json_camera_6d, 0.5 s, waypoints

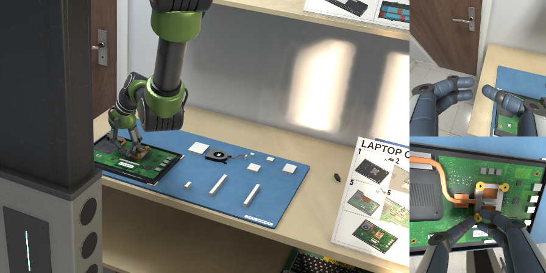R -250 47 1905, 8 90 43, 96 5 -28, 4, tips 0 -12 146, 12 12 147, -12 6 146. L -459 -254 1890, 11 28 95, 97 19 -17, 12, tips 0 15 129, 12 -14 130, -12 -14 131. Base. Camera 1854, 7 -88 -47
{"right": {"position": [-0.250, 0.047, 1.905], "rotation": [0.267, -0.439, 0.858, 0.960, 0.046, -0.275], "gripper": 0.004, "thumb": [0.000, -0.012, 0.146], "index": [0.012, 0.012, 0.147], "middle": [-0.012, 0.006, 0.146]}, "left": {"position": [-0.459, -0.254, 1.890], "rotation": [0.231, -0.942, 0.244, 0.967, 0.193, -0.168], "gripper": 0.012, "thumb": [0.000, 0.015, 0.129], "index": [0.012, -0.014, 0.130], "middle": [-0.012, -0.014, 0.131]}, "base": [0.000, 0.000, 0.000]}

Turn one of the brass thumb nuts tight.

{"right": {"position": [-0.252, 0.046, 1.906], "rotation": [0.612, -0.332, 0.718, 0.789, 0.194, -0.583], "gripper": 0.000, "thumb": [0.000, 0.015, 0.131], "index": [0.012, -0.011, 0.136], "middle": [-0.012, -0.011, 0.136]}, "left": {"position": [-0.459, -0.254, 1.890], "rotation": [0.238, -0.936, 0.258, 0.965, 0.199, -0.169], "gripper": 0.013, "thumb": [0.000, 0.015, 0.129], "index": [0.012, -0.014, 0.130], "middle": [-0.012, -0.014, 0.130]}, "base": [0.000, 0.000, 0.000]}
